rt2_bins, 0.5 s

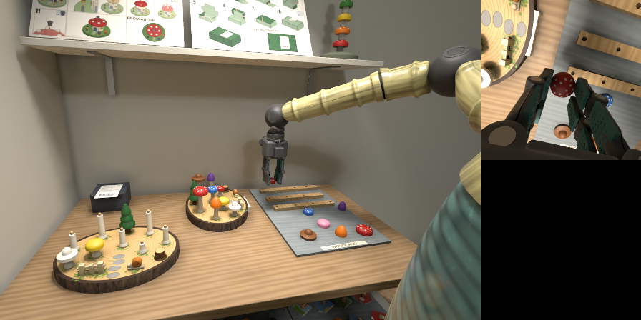R 843 -256 146, 0 0 -100, -19 -98 0, 32. Base. Camera 99 239 480, 86 -42 -29, -42 -90 4

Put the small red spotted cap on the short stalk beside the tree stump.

0 105 223 131 128 128 128 255 128 128 128
